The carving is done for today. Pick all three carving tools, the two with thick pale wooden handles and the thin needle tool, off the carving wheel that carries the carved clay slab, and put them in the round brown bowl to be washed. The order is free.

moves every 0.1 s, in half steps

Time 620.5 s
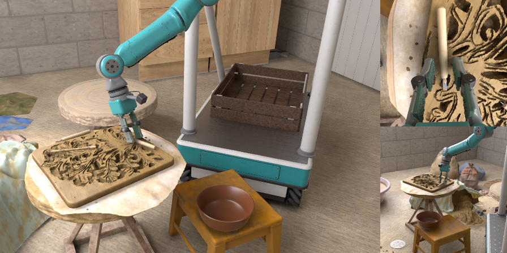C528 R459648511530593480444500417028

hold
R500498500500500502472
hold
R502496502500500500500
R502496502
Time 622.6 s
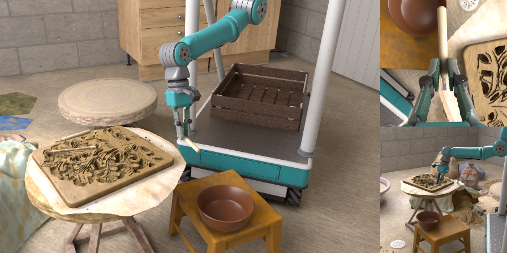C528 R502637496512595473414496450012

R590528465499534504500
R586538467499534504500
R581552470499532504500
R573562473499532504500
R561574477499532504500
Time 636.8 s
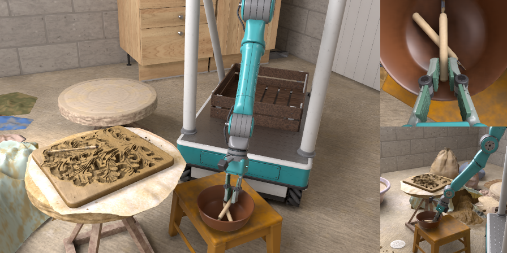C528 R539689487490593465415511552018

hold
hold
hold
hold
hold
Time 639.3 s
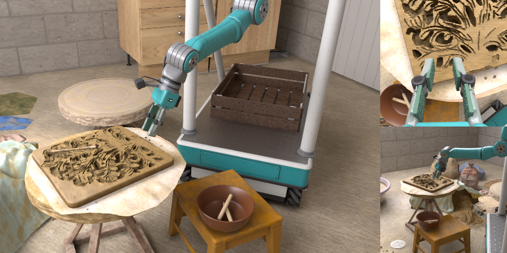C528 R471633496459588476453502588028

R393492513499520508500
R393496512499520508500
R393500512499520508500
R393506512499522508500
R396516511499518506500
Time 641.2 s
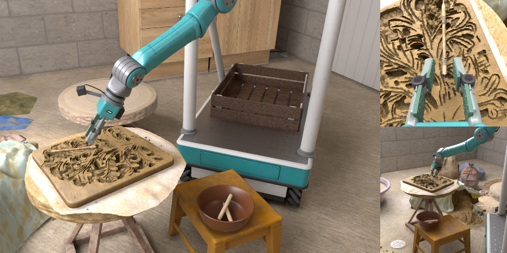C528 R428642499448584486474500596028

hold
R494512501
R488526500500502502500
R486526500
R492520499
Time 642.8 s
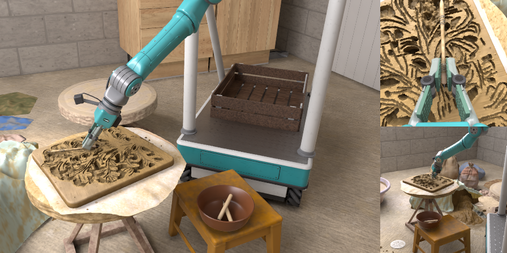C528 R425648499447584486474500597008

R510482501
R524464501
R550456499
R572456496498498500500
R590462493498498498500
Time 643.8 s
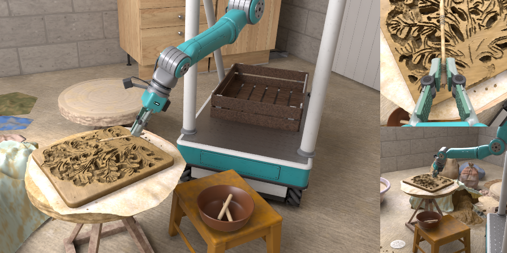C528 R464634495452586481470504595008

R607484487497494492500
R609486484495494493500
R609488484495494495500
R607490485495494495500
R607490485495494493500
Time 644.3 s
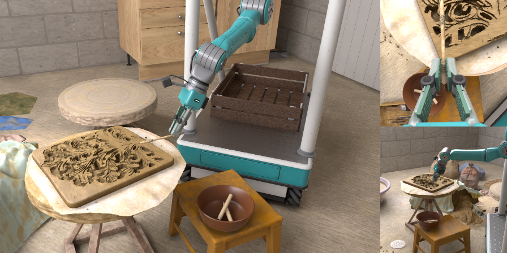C528 R496630490459588475465510593008

R609492484497494492500
R609496484497494492500
R607502485495494493500
R605520485495494493500
R599536486497492492500
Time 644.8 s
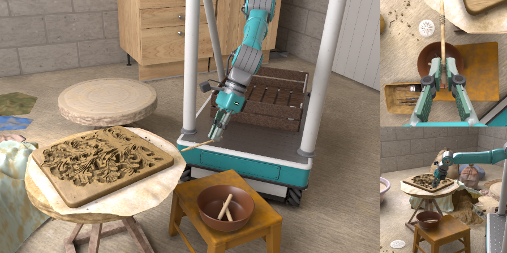C528 R525633486465589471460514591008

R587558487497492490500
R575576489495494491500
R557588492495494493500
R542596494495494493500
R530600496
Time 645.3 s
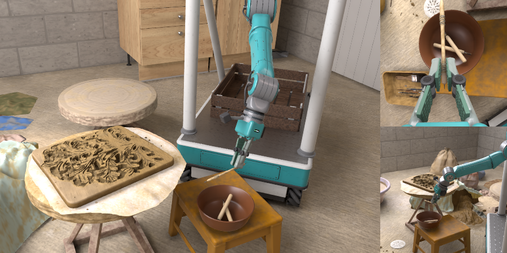C528 R541656483472590466457520588008

R518598499497498496500
R510580501
R504556501500498498500
R502528500
hold
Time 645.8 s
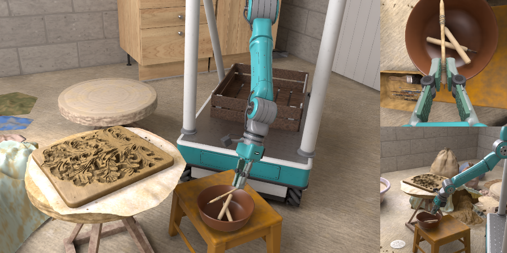C528 R543672483474590465456521587008

hold
R500498502
hold
hold
hold
R498498500
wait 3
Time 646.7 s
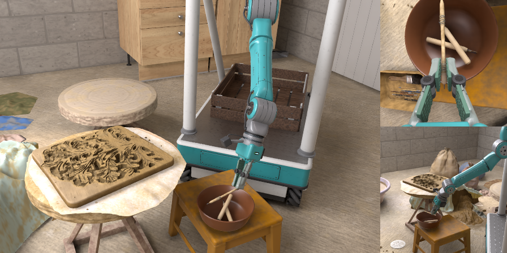C528 R543672483474590465456521587008

R500512502
R500530502
R500544500
R500550498500502500500
R500542500
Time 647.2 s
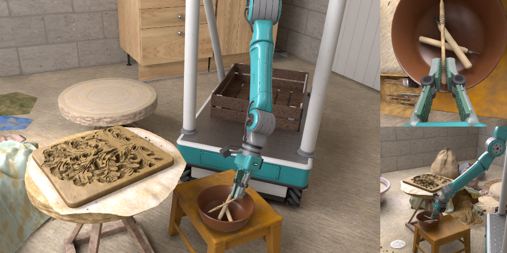C528 R542683483473590465457521588008

R500526502500500500520
R501512504
hold
hold
hold
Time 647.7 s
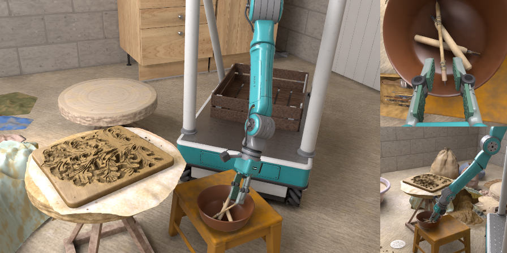C528 R543686483473590465457521588028

hold
hold
R500496500
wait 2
R500478500
R500456502500500500540
R501438508500500500540
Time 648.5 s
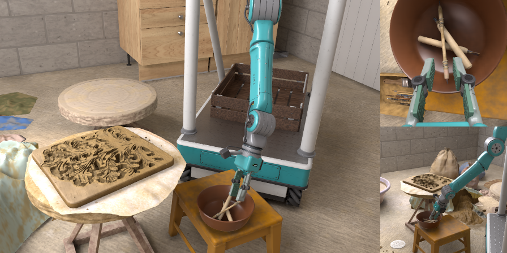C528 R543681483473590466457521588028

R501424508500500500540
R504414514500500500540
R505404521498500500540
R504410526498500500540
R503432522500500500540
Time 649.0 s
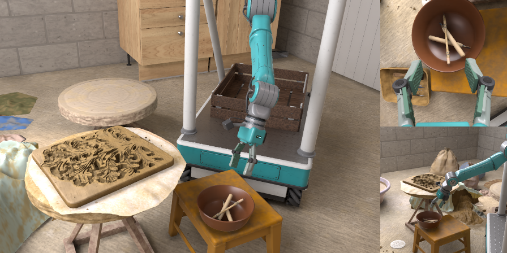C528 R544658488474590465457521588074

R502458514500500502522
R501482506
R500494502
hold
hold
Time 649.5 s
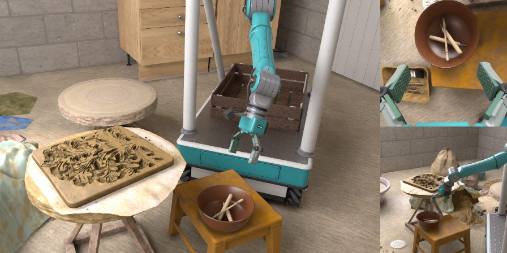C528 R544653489473590465456521588096

hold
hold
hold
hold
hold
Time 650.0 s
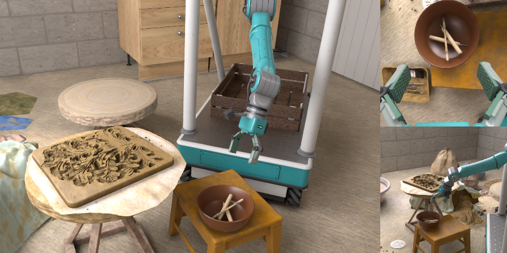C528 R544653489473590465456521588096

done
